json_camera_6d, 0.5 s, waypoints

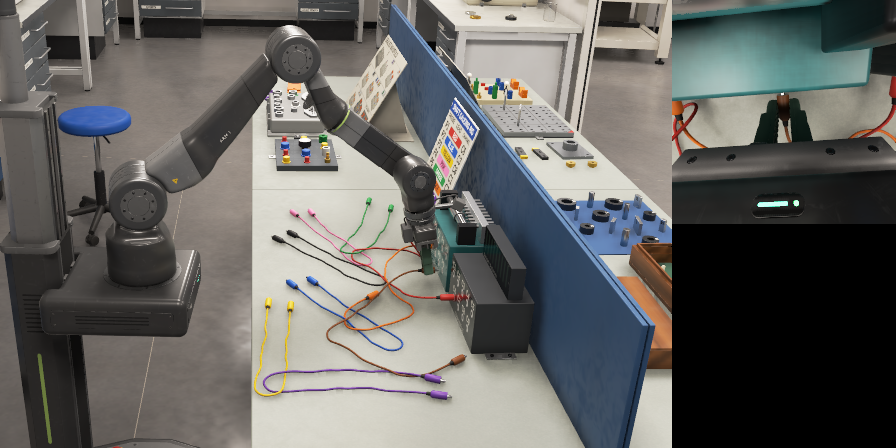R 206 97 1947, 17 89 43, 9 42 -90, 13. Base. Camera 1786, 3 -91 -41
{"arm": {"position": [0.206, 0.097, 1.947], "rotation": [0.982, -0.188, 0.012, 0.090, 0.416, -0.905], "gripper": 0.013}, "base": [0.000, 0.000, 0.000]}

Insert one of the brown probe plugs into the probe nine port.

{"arm": {"position": [0.212, 0.099, 1.947], "rotation": [0.982, -0.187, 0.012, 0.090, 0.416, -0.905], "gripper": 0.000}, "base": [0.000, 0.000, 0.000]}
